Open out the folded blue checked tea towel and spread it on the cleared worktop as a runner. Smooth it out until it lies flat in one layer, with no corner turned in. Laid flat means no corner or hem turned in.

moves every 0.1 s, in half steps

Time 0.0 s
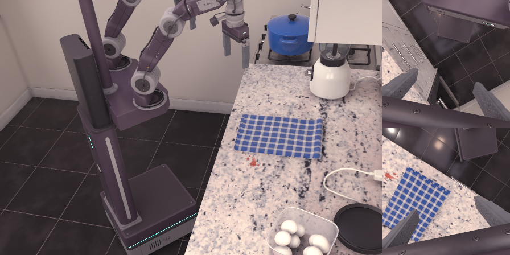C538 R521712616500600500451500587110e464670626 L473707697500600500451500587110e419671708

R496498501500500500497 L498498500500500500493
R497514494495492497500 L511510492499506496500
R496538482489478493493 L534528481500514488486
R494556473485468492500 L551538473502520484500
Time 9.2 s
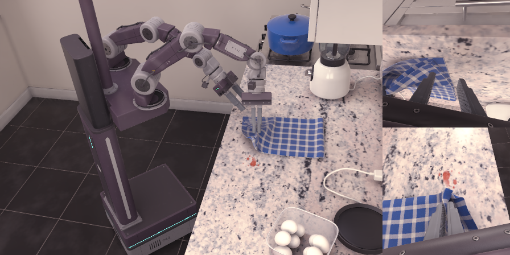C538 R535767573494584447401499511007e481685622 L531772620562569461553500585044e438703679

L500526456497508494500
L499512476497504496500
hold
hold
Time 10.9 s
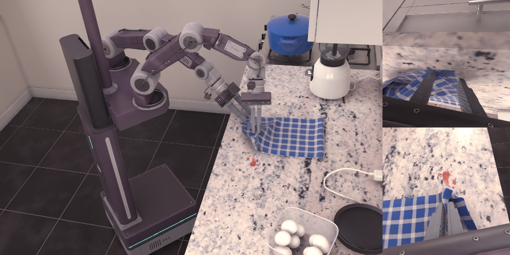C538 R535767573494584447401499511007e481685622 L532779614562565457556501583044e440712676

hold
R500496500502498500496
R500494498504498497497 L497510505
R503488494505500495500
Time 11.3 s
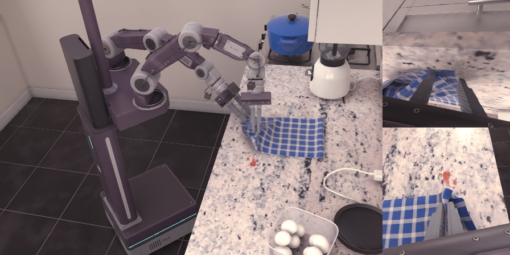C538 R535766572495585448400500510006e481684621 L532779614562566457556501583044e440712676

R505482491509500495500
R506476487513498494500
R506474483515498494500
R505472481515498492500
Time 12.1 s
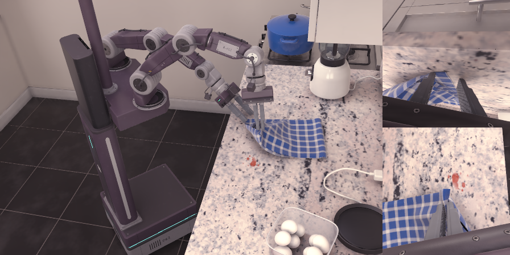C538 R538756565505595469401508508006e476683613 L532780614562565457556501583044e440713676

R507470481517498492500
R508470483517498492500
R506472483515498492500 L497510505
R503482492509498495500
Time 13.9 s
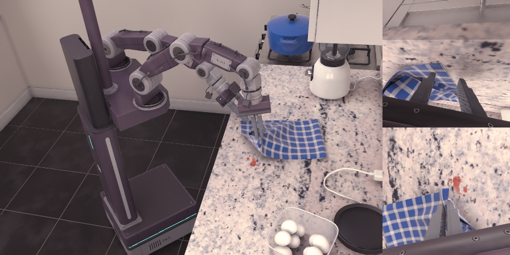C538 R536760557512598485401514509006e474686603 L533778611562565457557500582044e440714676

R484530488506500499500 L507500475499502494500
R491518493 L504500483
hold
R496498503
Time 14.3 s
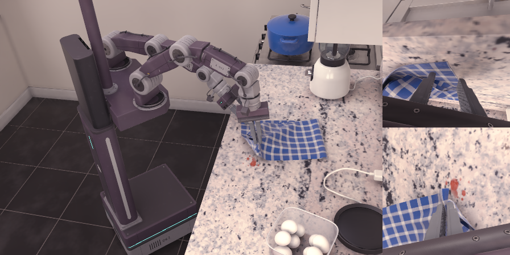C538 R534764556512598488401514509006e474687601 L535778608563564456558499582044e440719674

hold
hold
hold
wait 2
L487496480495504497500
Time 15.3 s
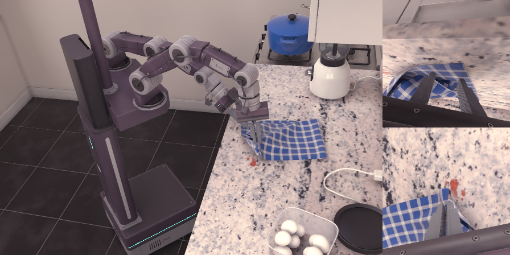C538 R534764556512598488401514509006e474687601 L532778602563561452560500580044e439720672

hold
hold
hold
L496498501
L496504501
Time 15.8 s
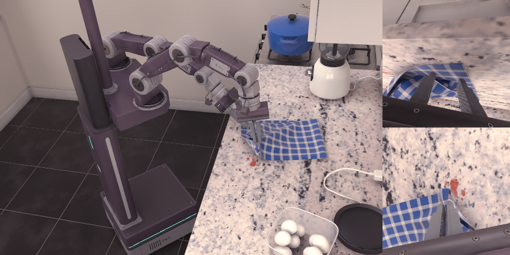C538 R534764556512598487401514509006e474687601 L532778602563561452560500580044e439720672

L496512501
L496514503
L496510503
L496510503
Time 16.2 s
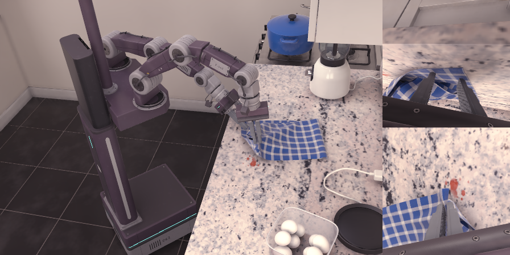C538 R534764556512598487401514509006e474687601 L532779602564560452560500580044e439721672

hold
hold
L496510503503500504490
L497510505503500504490
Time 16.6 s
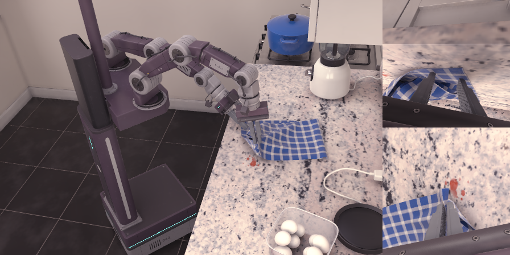C538 R534764556512598487401514509006e474687601 L532779602564560452560500580035e439722672

L499510504500500502490
L499508506500500502492
L499508506500500502490
L497508506500500502494
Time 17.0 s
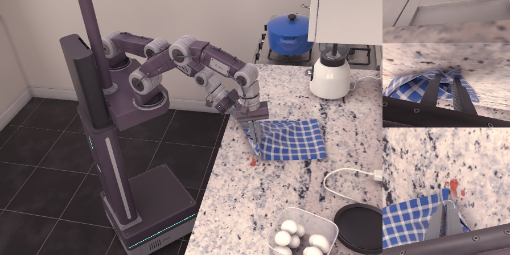C538 R534764556512598488401514509006e474687601 L533779602564560452560500580021e440722672

L497508506502500502490
L497508506
L497508506500500502493
L499508508
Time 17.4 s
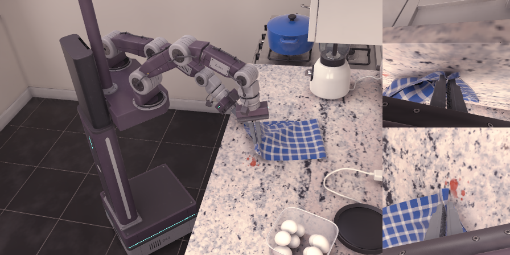C538 R534764556512598488401514509006e474687601 L533779602564560452560500580005e440722672

L499508508500500502495
L499508508
hold
hold
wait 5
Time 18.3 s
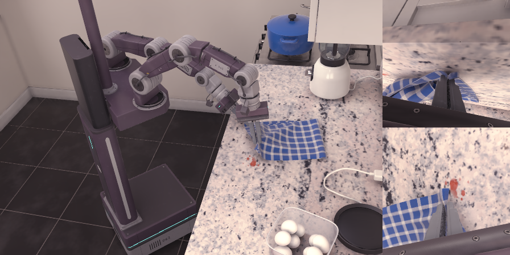C538 R534764556512598488401514509006e474687601 L533779602564560451561500580002e440722672

R498504500502514500500 L497504508
R498512500506528501500 L497498508500498500500
R496516501508534501500 L497494506
R496516501508534501500 L499490504502498502500
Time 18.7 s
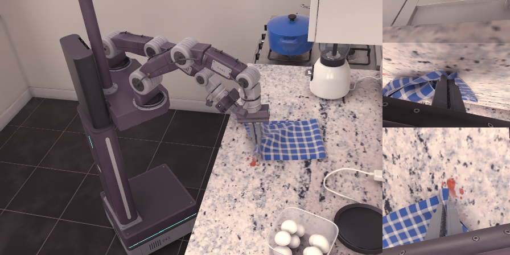C538 R534766556510599489404512525006e475689600 L533779603564560452560500580002e440720673

R494514501506534501500 L497486505
R494512501506534499500 L497486505
R494514501508534499500
R494514501508534501500
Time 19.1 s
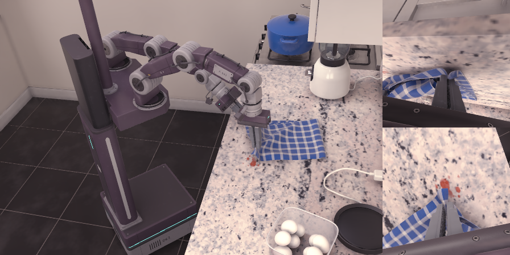C538 R533769556508599493413510549006e477692598 L533777603564561453559500580002e440720673

R496516499508534501500
R496516499508534501500
R494514501508534501500
R494514501506534501500
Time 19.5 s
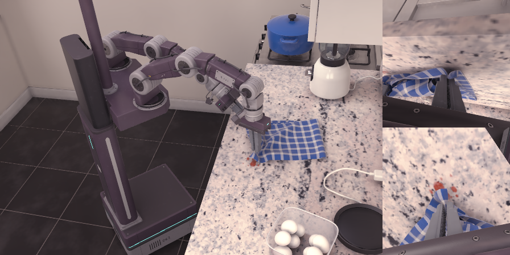C538 R533773555505600497428506569006e478696596 L533777603564561453559500580002e440720673

R494514501506534501500
R496514501508534501500
R496514501508534499500 L497498505
R496516503508534499500
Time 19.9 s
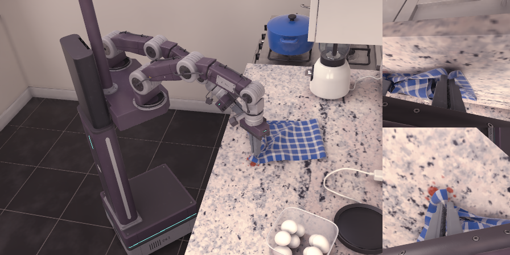C538 R532776555505600501447501585006e479700593 L533777604564561453559500580002e440720673

R494514503508536501500
R494514501508532501510
R496510501504520501503
hold
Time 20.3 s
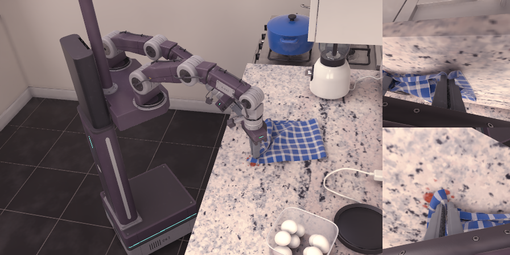C538 R532779555505600505466497594016e479703592 L533777604564561453559500580002e440719673

L497498508500498502500
L496498517503498504500
L497496525505498505500
L498496531505496507500
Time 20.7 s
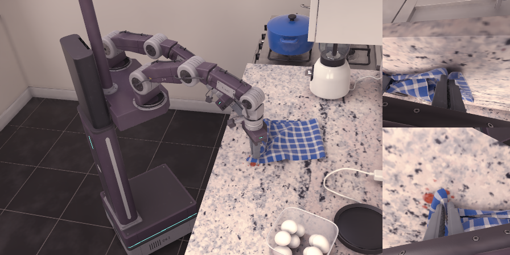C538 R532779555504600505466497594008e480703592 L533777606563563455559500581002e440718674

L497498537505496509500
L498498541507496509500
L498496543507494509500
R497496496498500498497 L498500547507494509500
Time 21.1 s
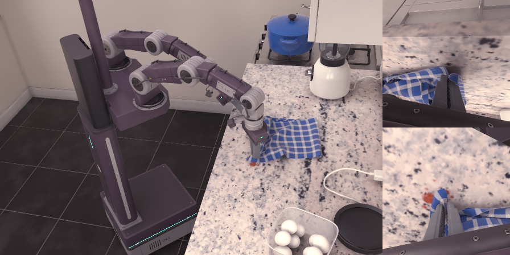C538 R532779555504600505466496594008e480703592 L533777613560569459556500583002e441714676

R498498500 L498498543507494507500
L498496541507494507500
L498496541505494507500
R496498503500500500503 L497496537503496508500
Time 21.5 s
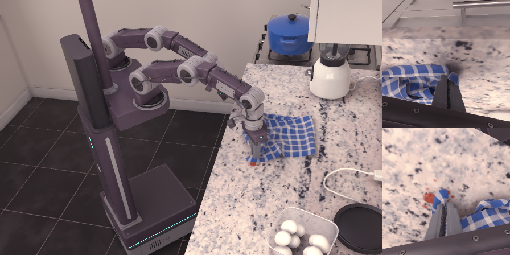C538 R532779555505600505466497594006e479703592 L534776622558573465552500585002e441711679

L497498523
hold
R498498500500500500497
hold
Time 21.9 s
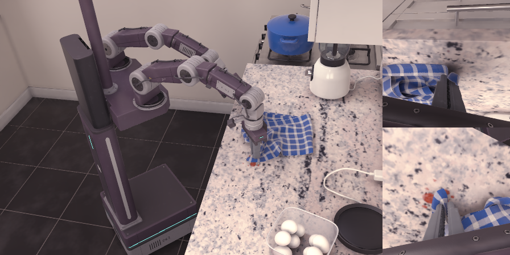C538 R532779555505600505466497594009e479703592 L534776624557575466552500586002e441710680

hold
hold
hold
L496498503
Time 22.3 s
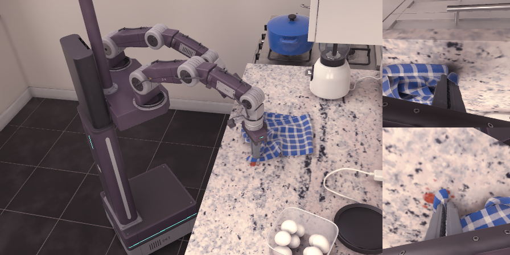C538 R532779555505600505466497594006e480703591 L534776624557575466552500586002e441710680

hold
R496498503500500500490
hold
hold
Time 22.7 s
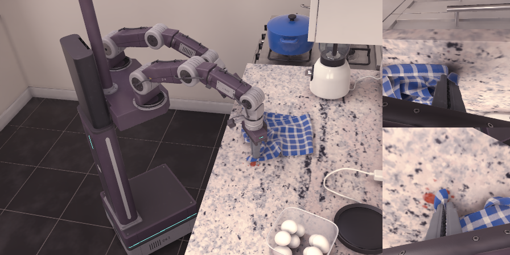C538 R532779555504600505466497594005e480703592 L534776624557575465552500586002e441710680

hold
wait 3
R500458500491510495500 L505492522505502495500
R504416499484518490500 L514486540511506492500
R506394501482522488500 L520480554517510490500
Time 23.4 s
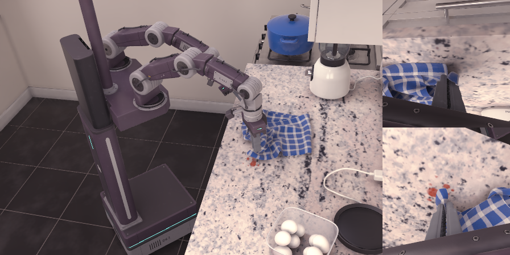C538 R533769554509600497474505597005e477696595 L536775629558575468554494584002e442708681

R506396499484522488500 L525482561518512487500
R512404498488522486500 L532486568522516485500
R516412498490520483500 L534490572526518484500
R518424499492518483500 L537492574528518484500
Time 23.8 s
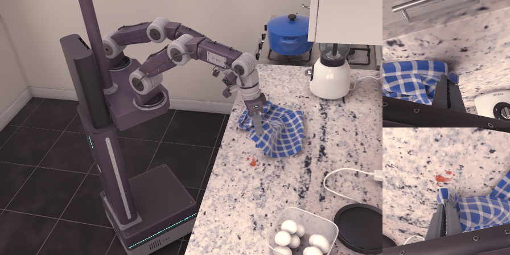C538 R536749554518597487490515598005e472686601 L543772643562573473562475574002e443706687

R516434500494516485500 L537492576528518484500
R516442500496514486500 L537492574528520482500
R516450500496512486500 L538494571526518482500
R516460498496512486500 L538494571526518482500
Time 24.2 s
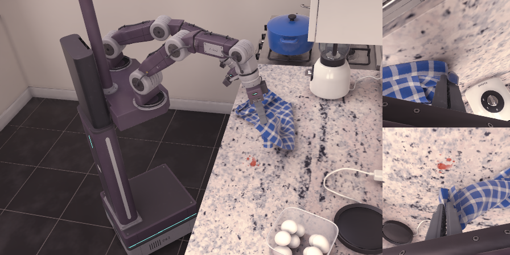C538 R540738554526595481502519598005e471682603 L551771659567570478567454558002e446707693

R514468500496514488500 L536492572528518482500
R512472500499514490500 L536490572529516480500
R510474501501514490500 L536490570527514480500
R508480501501512492500 L535490566527514480500
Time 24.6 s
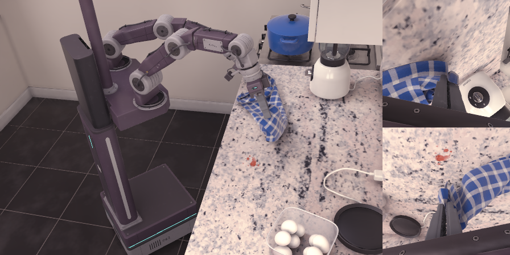C538 R543733554531593478513519597005e470681604 L560770673574565483566435539002e448709698

R506484501501512492500 L535492564526514480500
R504488501503512494500 L530492556524512483500
R502492502503510494500 L525492547520508485500
R500496502 L512494529513504490500
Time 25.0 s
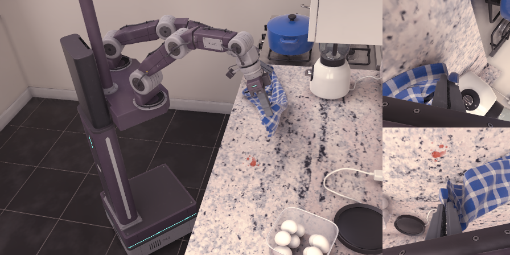C538 R545731554533592477520516597005e470681604 L566769684580559487560423523002e450712703

hold
R496496501
R496496501500502500500
hold
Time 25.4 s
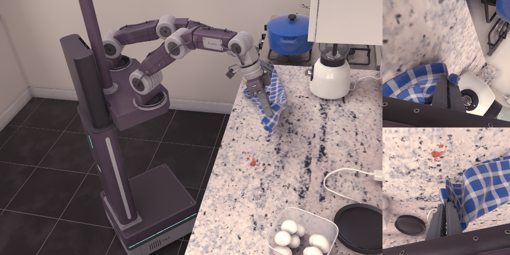C538 R545731554533592477521516596005e470681605 L566769684580558487559423522002e450712703

L498498502
hold
hold
hold
